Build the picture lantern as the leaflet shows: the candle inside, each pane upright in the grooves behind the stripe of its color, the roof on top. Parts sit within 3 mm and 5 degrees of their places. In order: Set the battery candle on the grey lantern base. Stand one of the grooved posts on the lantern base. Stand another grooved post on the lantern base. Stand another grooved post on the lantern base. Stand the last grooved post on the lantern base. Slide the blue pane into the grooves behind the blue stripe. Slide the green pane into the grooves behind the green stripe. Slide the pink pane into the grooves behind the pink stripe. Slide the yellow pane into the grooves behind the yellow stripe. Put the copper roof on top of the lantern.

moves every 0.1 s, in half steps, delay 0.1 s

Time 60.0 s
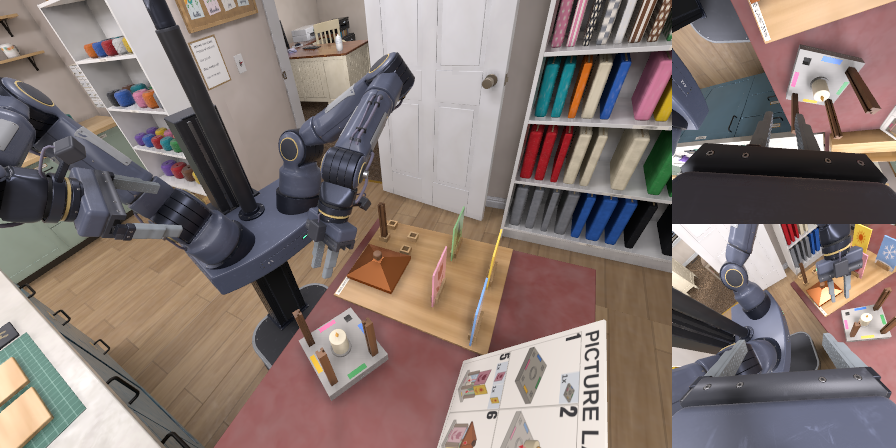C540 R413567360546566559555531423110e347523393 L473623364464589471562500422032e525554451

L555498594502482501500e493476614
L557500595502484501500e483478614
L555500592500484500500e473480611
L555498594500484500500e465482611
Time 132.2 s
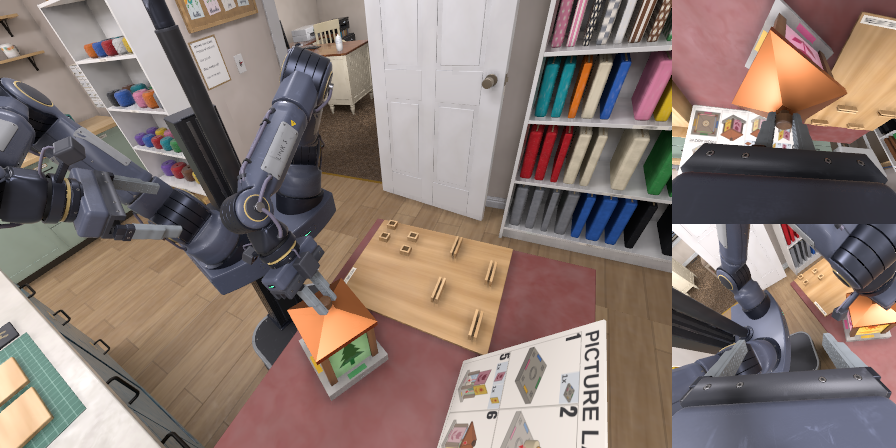C540 R413568360546566559555531423110e347523393 L477620337540589479546500589023e480538417

hold
hold
hold
L501500504500500500521
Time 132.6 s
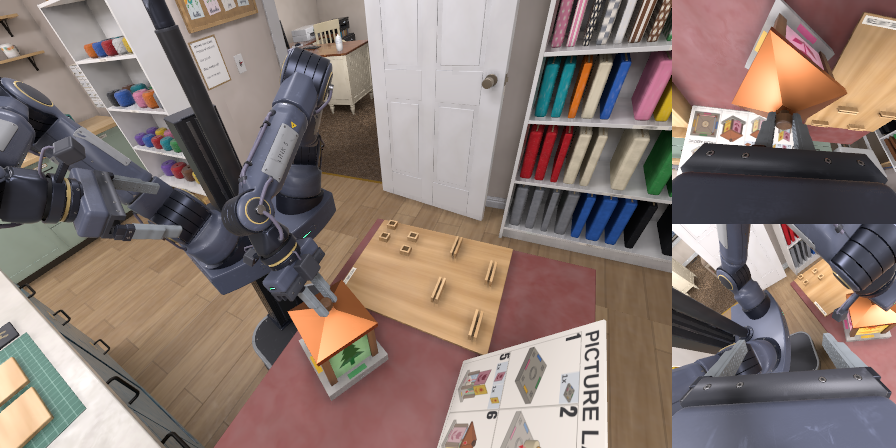C540 R413568360546566559555531423110e347523393 L477621336540589479546500589023e480538416

hold
hold
hold
hold
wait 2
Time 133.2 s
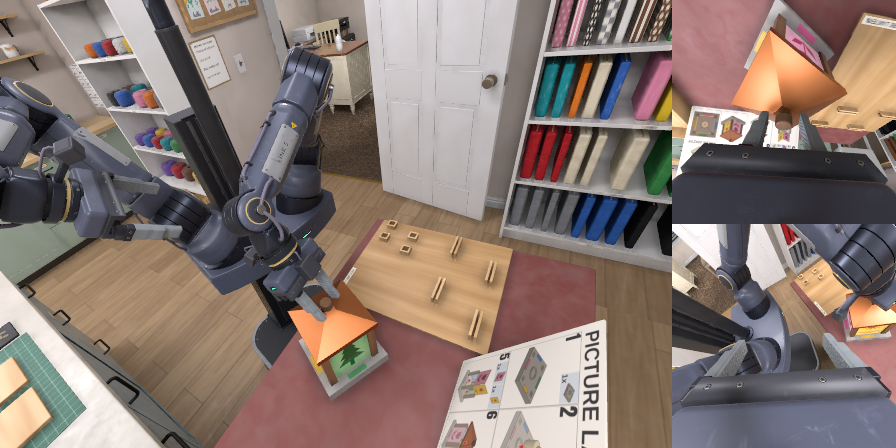C540 R413568360546566559555531423110e347523393 L477621337540589479546500589044e480538416

L497492503
L497482503500500500507
L494464507
L493446510499500502513
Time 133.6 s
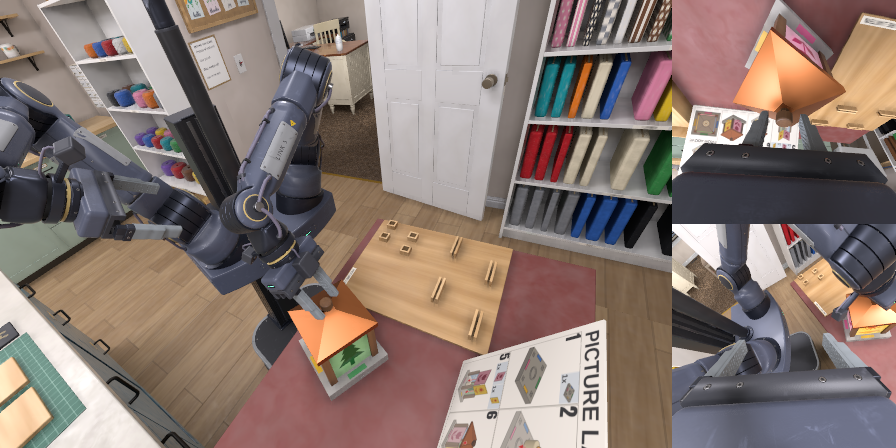C540 R413568360546566559555531423110e347523393 L477618337540589479546500589044e480538417

L491430525
L493422540500500500507
L494430550
L495440555500500500507e508470552
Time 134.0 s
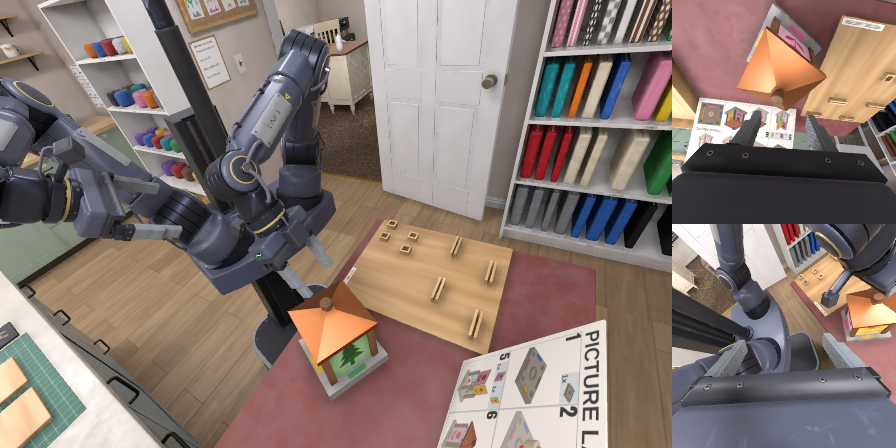C540 R413567360546566559555531423110e347523393 L475604342540589479547500588064e480532424

L498454551
L500466544500498500506
L501478534
L500484523
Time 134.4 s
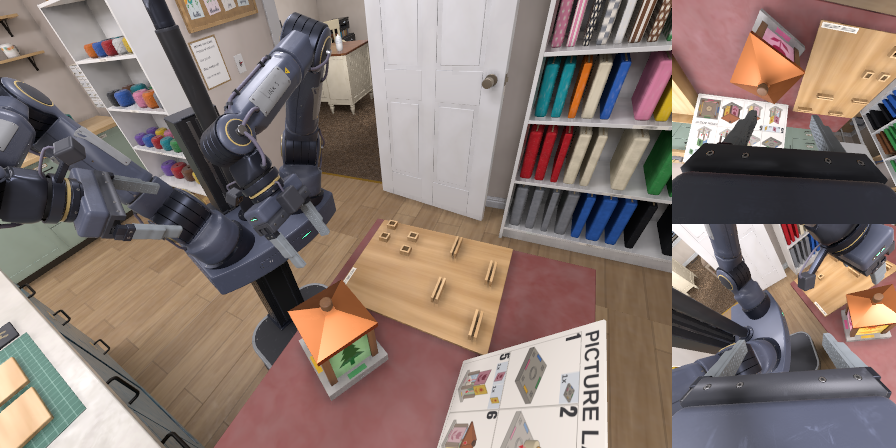C540 R413568360546566559555531423110e347522393 L475594353540589479546501589077e481525436

L499492512
hold
hold
hold
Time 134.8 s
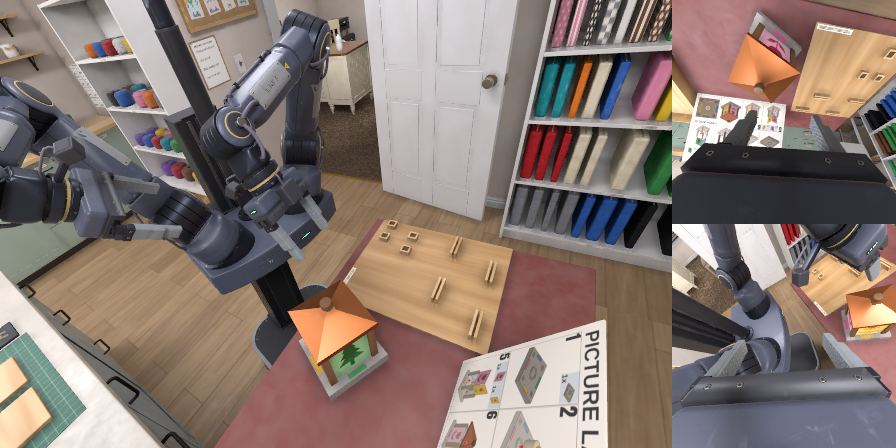C540 R413568360546566559555531423110e347522393 L475593354540589479546500589077e481525437

hold
hold
hold
hold
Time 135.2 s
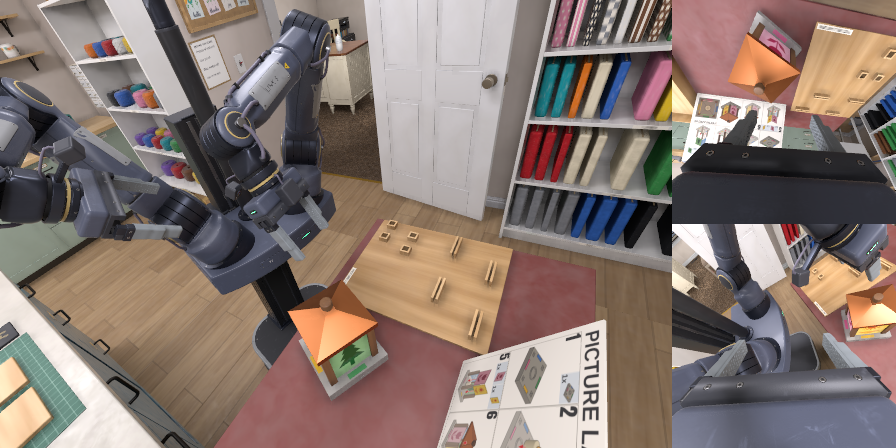C540 R413568360546566559555531423110e347522393 L475593354540589479546500589077e481525437

hold
hold
hold
hold
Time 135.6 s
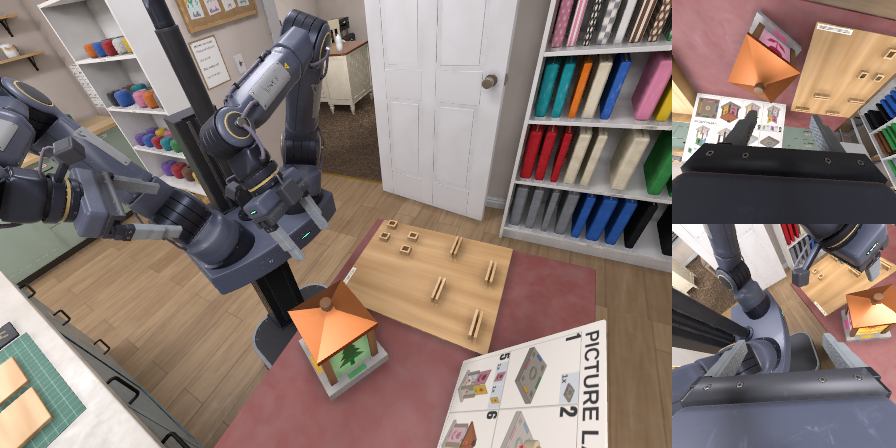C540 R413568360546566559555531423110e347522393 L475593354540589479546500589077e481525437

done
